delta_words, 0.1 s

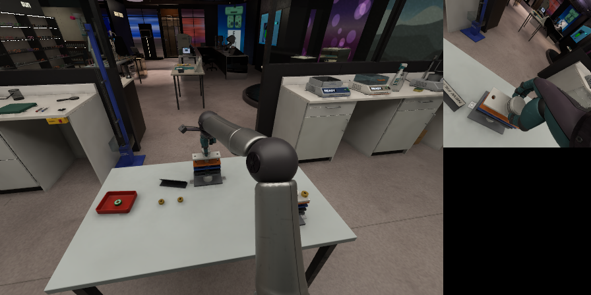R -76 480 707, 0 100 0, -14 0 99, 33, tips 15 23 124, 24 71 125, 6 72 125, -10 43 56, -22 42 51. Base. Camera 672, 0 54 84, 100 0 0

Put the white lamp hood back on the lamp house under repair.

R down 11 near 1 tipaway 0 close 15t502527492i498485496m500486495r500500500l500500500 B500500500
